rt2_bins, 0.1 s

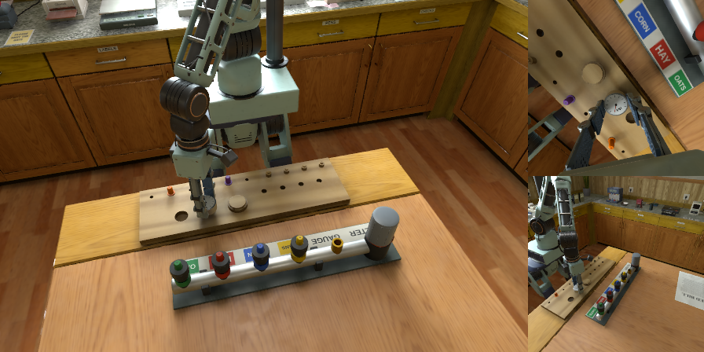R 404 -157 56, 0 0 -100, 92 -40 0, 48. Base. Camera 976 -139 694, -69 15 -71, 23 97 -2

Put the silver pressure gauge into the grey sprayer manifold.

0 128 128 137 128 128 130 179 128 128 128
